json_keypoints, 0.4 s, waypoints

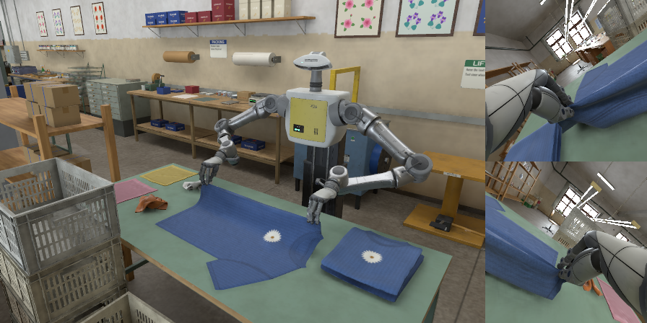R 576 -309 917, 46 0 -89, 89 0 46, 0, tips 17 40 134, 26 54 136, 6 54 137, -11 51 132. L 578 303 917, 45 1 -89, -89 1 -45, 1, tips 17 -39 135, 25 -55 136, 8 -57 136, -11 -52 132. Base. Camera 1683 888 1600, -72 -61 -33, -65 76 -1
{"right": {"points": [521.1, -308.7, 1024.0, 567.0, -308.9, 912.7, 584.8, -308.9, 921.9], "thumb": [16.7, 39.6, 134.4], "index": [26.5, 53.6, 135.6], "middle": [6.3, 53.7, 136.9], "ring": [-11.0, 51.1, 131.6]}, "left": {"points": [524.0, 301.9, 1023.9, 569.0, 302.6, 912.1, 587.3, 302.5, 921.4], "thumb": [16.6, -39.3, 135.1], "index": [24.8, -55.0, 135.8], "middle": [7.7, -57.0, 136.1], "ring": [-11.1, -51.7, 131.9]}, "base": [0.0, 0.0, 0.000]}

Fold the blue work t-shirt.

{"right": {"points": [483.0, -309.6, 994.2, 533.9, -310.0, 885.1, 551.3, -310.1, 895.0], "thumb": [20.2, 71.7, 119.6], "index": [19.5, 34.2, 126.2], "middle": [5.9, 42.5, 129.8], "ring": [-11.0, 51.0, 131.6]}, "left": {"points": [485.9, 302.5, 994.4, 536.1, 303.2, 885.0, 553.5, 303.1, 894.8], "thumb": [21.4, -74.3, 119.5], "index": [20.5, -36.4, 126.9], "middle": [5.9, -45.3, 130.0], "ring": [-11.0, -51.1, 131.6]}, "base": [0.1, 0.1, 0.000]}
